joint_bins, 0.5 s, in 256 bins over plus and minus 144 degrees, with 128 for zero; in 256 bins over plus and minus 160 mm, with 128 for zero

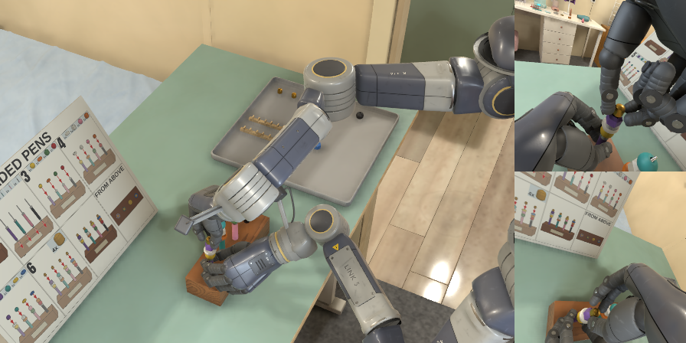R joints -8 85 -85 58 48 -106 109, 576 15 157, 0 0 -100, 65 -76 0, 11, tips 14 32 125, 24 60 125, 6 58 125, -10 41 61, -21 40 55. L joints 8 31 -66 88 -32 -82 141, 578 16 86, 73 -37 -57, -45 -89 0, 5, tips 15 -37 124, 21 -54 125, 4 -58 125, -12 -52 122, -27 -53 109. Torso joints 628. Base. Camera 393 808 1111, 9 -71 -70, -99 -12 0

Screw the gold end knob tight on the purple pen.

147 127 127 147 133 158 84 44 128 127 128 128 128 128 128 129 128 128 128 130 128 128 130 128 128 128 128 128 128 128 0 127 131 130 128 126 129 128 127 129 128 128 128 128 128 128 129 128 128 128
